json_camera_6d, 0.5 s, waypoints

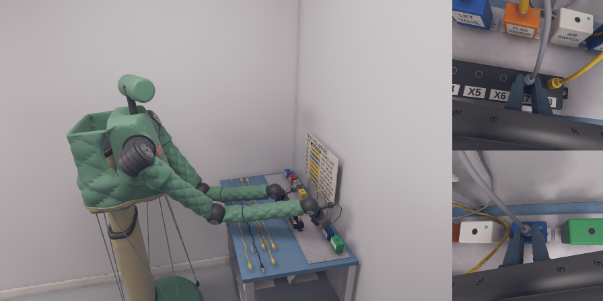R 539 403 1543, 61 62 50, 33 38 -87, 13. L 403 367 1691, 64 67 37, 8 42 -90, 14. Base. Camera 1135, -7 -90 -42
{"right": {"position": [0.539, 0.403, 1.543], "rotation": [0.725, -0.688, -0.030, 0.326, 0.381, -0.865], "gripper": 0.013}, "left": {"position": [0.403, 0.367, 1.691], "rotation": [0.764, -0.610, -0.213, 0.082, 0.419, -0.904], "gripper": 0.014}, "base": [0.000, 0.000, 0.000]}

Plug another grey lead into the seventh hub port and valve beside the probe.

{"right": {"position": [0.540, 0.402, 1.541], "rotation": [0.734, -0.679, -0.021, 0.326, 0.379, -0.866], "gripper": 0.000}, "left": {"position": [0.404, 0.366, 1.691], "rotation": [0.776, -0.595, -0.207, 0.081, 0.421, -0.904], "gripper": 0.000}, "base": [0.000, 0.000, 0.000]}
